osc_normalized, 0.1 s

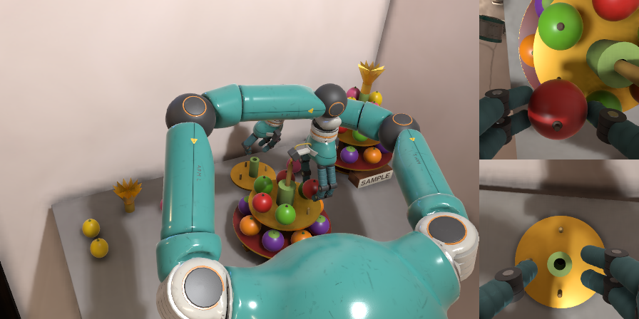R 703 -83 111, 37 12 -92, 31 -95 0, 36, tips 0 -27 146, 12 26 147, -12 26 146. L 396 -118 215, 0 0 -100, 99 14 0, 42, tips 0 30 145, 12 -30 146, -12 -29 146. Base. Camera -392 331 967, 75 -25 -61, -27 -96 6

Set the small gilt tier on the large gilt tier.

[0.000, 0.003, -0.013, 0.000, 0.000, 0.000, 0.43, 0.000, 0.000, 0.000, 0.000, 0.000, 0.000, 0.000, 0.000, 0.000, -0.002, 0.000, -0.007, 0.000, 0.000, 0.000, 0.57, 0.000, 0.000, 0.000, 0.000, 0.000, 0.000, 0.000, 0.000, 0.000, 0.000, 0.000, 0.000]
